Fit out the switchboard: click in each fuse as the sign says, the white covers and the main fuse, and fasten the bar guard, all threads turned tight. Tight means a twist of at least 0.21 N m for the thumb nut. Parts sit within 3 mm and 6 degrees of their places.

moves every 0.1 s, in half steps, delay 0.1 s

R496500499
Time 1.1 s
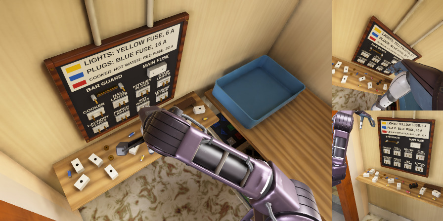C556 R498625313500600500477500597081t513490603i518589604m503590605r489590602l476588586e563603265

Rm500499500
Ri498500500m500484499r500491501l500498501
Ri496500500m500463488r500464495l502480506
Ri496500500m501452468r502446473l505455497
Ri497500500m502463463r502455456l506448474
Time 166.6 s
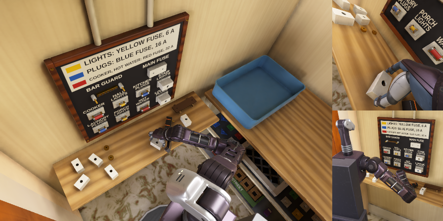C556 R511768374501600500415501552068t513501604i519579607m505583605r492534556l482533549e595725344

R498514498t500507500i501508498m500495500
R498510498t500501500m500495500
Rm500495500
R498502500t500509500i500499500m500496500
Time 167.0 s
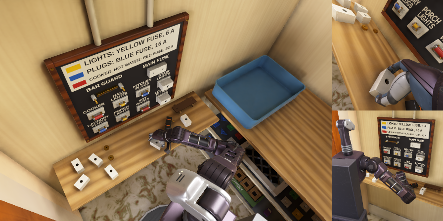C556 R510770374501600500415501552065t513505604i520586605m505578605r492534556l482533549e594727342

Rt501526497i499489502m500490499r500500498l500500499
Rt503540491i499482503m500484498l500500498
Rt503539489i499482502m500479497r500500497
Rt503539489i499483502m499475496l500500498
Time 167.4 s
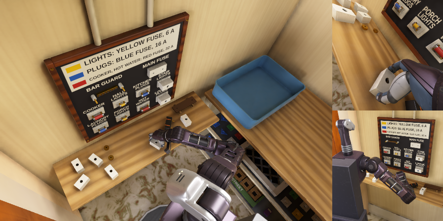C556 R510771374501600500415501552058t513509604i520581606m505579605r492534554l482533548e594727342

Ri499482501r500500498l501500498
Rt502538488r500500498
Rt502539488r500500498l500500498
hold
Ri499485501r500500498l500500498
R500494500
R498484500r500500498l500501498
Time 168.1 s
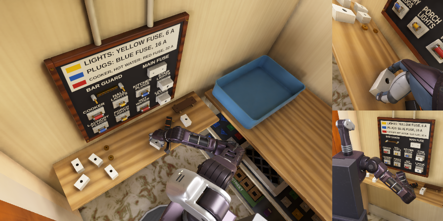C556 R510770374501600500415501552057t513509605i519579607m505578605r492533551l482533545e594727342

R498470500506498501500
R496456501514492501500
R495454505524486501500
R492460511535482501500r500501499l500501500
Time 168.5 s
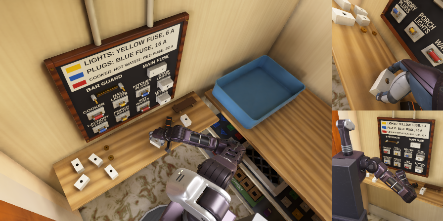C556 R510765374500600504414498550057t513509605i519579607m505578605r492533549l482534543e595725344

R491466513542476502500
R491472515549472501500
R491474515553472502500
R489476514553472502500t501540488r500501499
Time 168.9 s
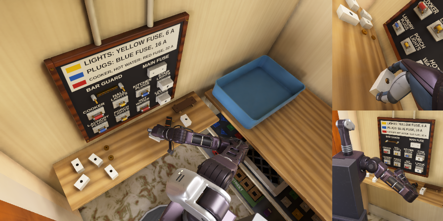C556 R509758378497595532407485533057t513509605i519579607m505578605r492534548l482535543e598722344

R491476515553472502500
R491478517553472500500
R493478517553472502500
R493478517553472502500i500485501m501475496r499501500
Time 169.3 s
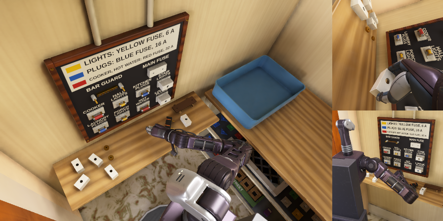C556 R507752383486576564403477506057t511509605i519579607m505578605r492535547l482535543e601721342

R493478517553470502500
R492480519553472500500
R492480521553472502500
R492480521553472502500
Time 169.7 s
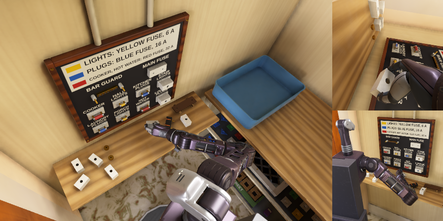C556 R505747387470548583405479477057t511509605i521579607m506579605r491536547l482535543e603721339

R492478521553472502500t505539488m498475495
R492478521551472500500
R491482523545474501500
R490486522535480501500
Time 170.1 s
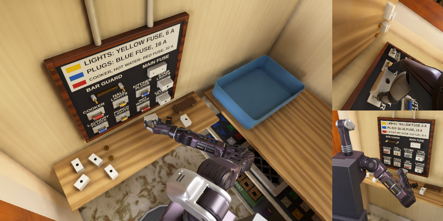C556 R503741392452515586412491453057t512509605i520579607m505578605r491536547l482535543e603724336

R488490520522488502500
R487494514
R490498508
hold
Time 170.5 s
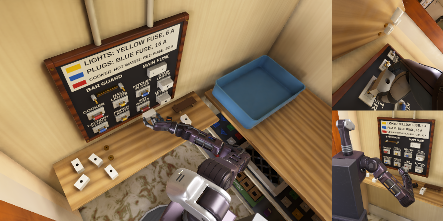C556 R501739396443499582418500443057t512509605i520579607m505578605r491536547l482535543e599727337

hold
hold
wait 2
R497500504500500498500
R496500509500502498500
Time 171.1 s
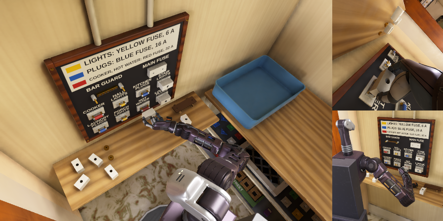C556 R500739397443500582418500443057t512509605i520579607m505578605r491536547l482535543e599727337

R493500517500502498500
R488498520500502498500
R486498522
R486498520
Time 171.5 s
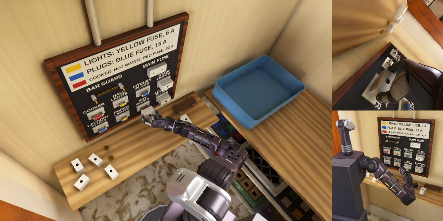C556 R499739401445500583417501445057t512509605i520579607m505578605r491536547l482535543e597726340

R486500518
R486500518
R486498518
R486498518
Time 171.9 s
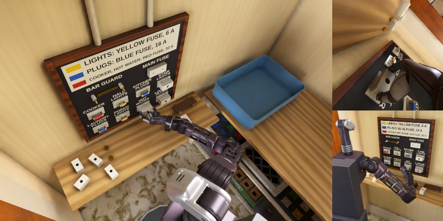C556 R496739405444500583417501444057t512509605i520579607m505578605r491536547l482535543e594726343

R488500520
R485498524
R482500527
R482500529t503540487i499483501m500477496
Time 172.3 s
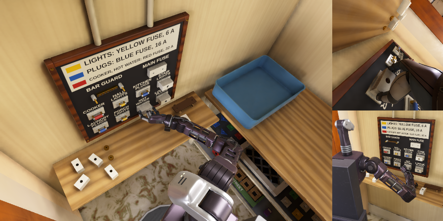C556 R495739406444500583417501444057t513509605i520580606m505578605r491536547l482535543e592726345

hold
hold
hold
R493500517t501521497i499492501m500488500
R497500507t500501500i500500501m500500501
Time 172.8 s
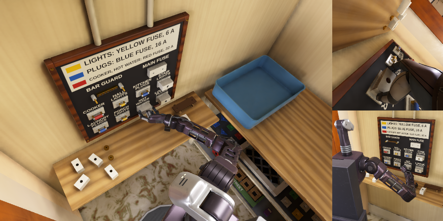C556 R495739406444500583417501444057t513509604i520579606m506578604r491536547l482535543e591726346

R500500500t500498500i500502500m500502500
R505500493t500496500i500503500m500504500
R511498484t501487499i500502499m500510500r500500501l500500501
R513498476498500500500t501484499i500504499r500499504l500498504
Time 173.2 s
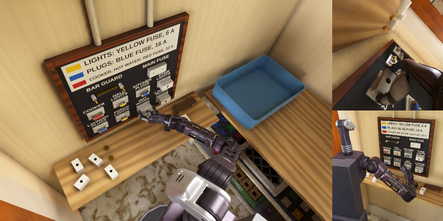C556 R495739406444501583417501444064t512505604i520584606m506581604r491536547l482535543e592726345

R511504463492502498500t500490499i500505498m500503500r500499503l500499503
R501508451487502495500t500498500m499496500r500499505l501498505
R481514441477504493500r500500503
R463520438465504491500t500502501i500502500r500501503
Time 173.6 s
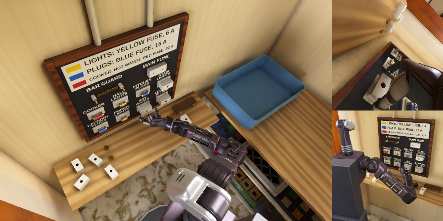C556 R497740399445506583416499445081t513493604i520586605m506587605r491535551l481534547e597725342

R444524432454504485500t500502501i500499500r500500502
R434526430447504479500i500497500l500500501
R432528430443502477500
R432526430444498473500r500499501e429472563
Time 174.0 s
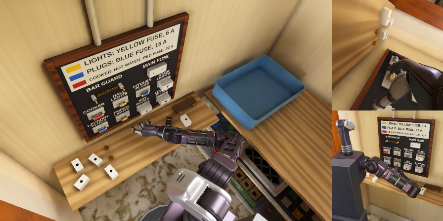C556 R487746385450536579414491450077t513495605i520585605m505584605r491535554l482533549e593717353

R433522426445494469500
R436520420447490467500
R438520419450486464500
R438520419452482462500
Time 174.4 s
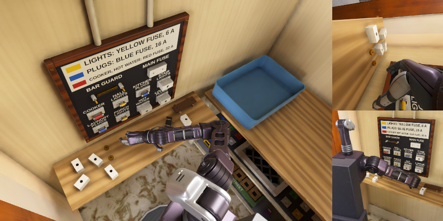C556 R474752370460572557413490452075t513496605i520583605m505584605r491534555l482533550e576713364

R439518415454480463500
R442518411455478461500
R444520410457476459500
R448520412461476460500
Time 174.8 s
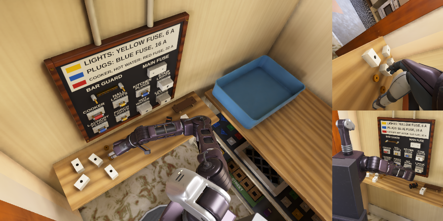C556 R462757352478594525418496442075t513496605i520583605m505584605r491534555l482533550e554713369

R457522426470480468500
R472522448480486478500
R487520471490492488500
R496516489
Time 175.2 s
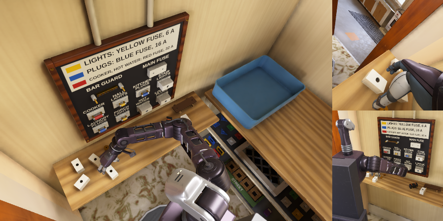C556 R454762337499600502427501431075t513496605i520583605m505584605r491534555l482533550e535715365

R501510496
hold
hold
hold
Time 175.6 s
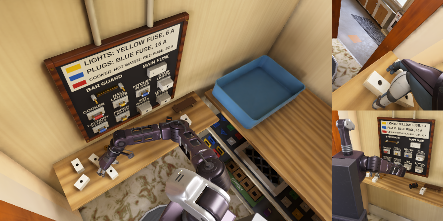C556 R453764335501600500428501430075t513496605i520583605m505584605r491534555l482533550e533716364

hold
R503504496t500504500i500495500m500494501
R503510493500500502500
R506516491i500495500
R506518491t500503500i500496500m500495500
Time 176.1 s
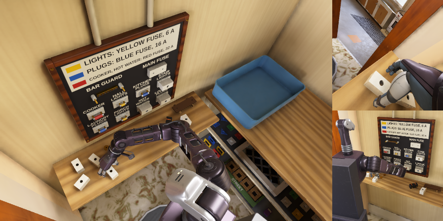C556 R454766334500600500428500430067t513499605i520578605m505579606r491534555l482533550e534717364

R505518495t500503500i500495500m500496500
R503518496t500503500i500495500m500496500
R500512498t500503500i500495500m500495500
R498508498t500503500i500495500m500495500
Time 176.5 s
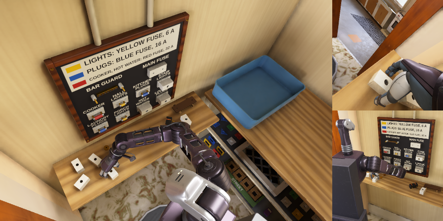C556 R455770334500600500428500430059t513502605i520573605m505574606r491534555l482533550e535719363

Rt500503500i500495500m500495500
Rt500503500i500495500m501495500
Rt500503500i500495500m501495500
Rt500503500i500495500m500495500
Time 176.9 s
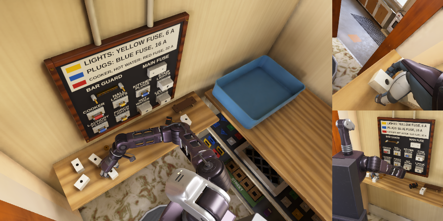C556 R455771334500600500428500430050t513505605i520567605m505568606r491534555l482533550e534719362

Rt500503500i500495500m500494500
Rt500504500i500495500m500494500
Rt500504500i500495500m500494500
Rt500504500i500495500m500494500
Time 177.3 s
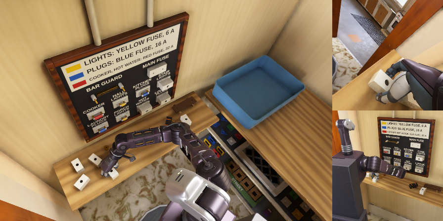C556 R455770334500600500428500430040t513509605i520561605m505561606r491534555l482533550e534719362

Rt500505500i500495500m500494500
Rt500505500i500495500m500494500
Rt500501500i500494500m500499500
Rt500515497i499494498m500493497r500500499
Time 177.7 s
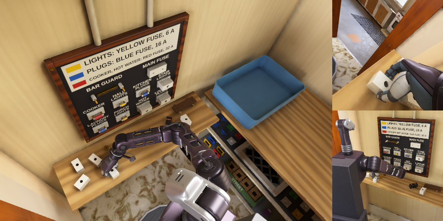C556 R455770334500600500428500430032t513511605i520557606m505556606r491534555l482533550e534719362

Rt502530492i499488496m499487494r500500498l501500498
Rt504541485i498483493m499482491
Rt504539486i498482493m499482491r500500497
Rt504539485i497480492m499479490l501500498
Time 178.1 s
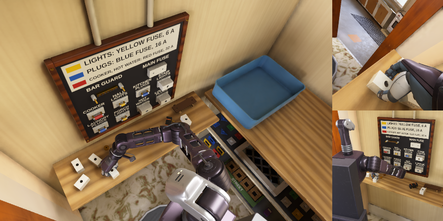C556 R455771334500600500428500430029t513514604i520556605m506556606r491534553l482533548e534719362

Rt504539485r500500498
Rr500500498l500500498
hold
R501498496r500500498l500500498
hold
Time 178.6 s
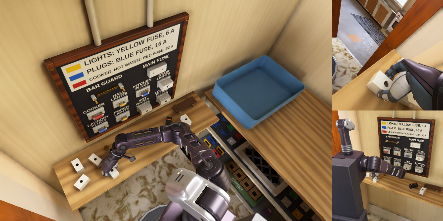C556 R455771334500600500428500430029t513514605i520555605m507555606r492534551l482533546e534719362

R502500498r500501498l500501498
hold
hold
hold
R500486498r500501499l500501499
